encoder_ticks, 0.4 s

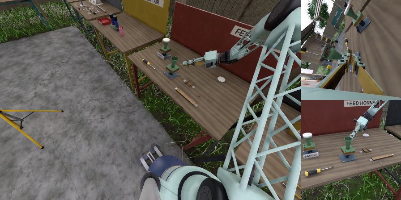R joints 0 61 82 69 75 -72, 900 308 113, -12 90 -41, 40 -34 -85, 8. Torso joints 143. Camera 43 242 710, 49 25 -84, 45 -89 0
2046,2739,2981,2837,2901,1225,8,143

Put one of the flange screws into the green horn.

2006,2770,2826,2695,2984,1019,0,143
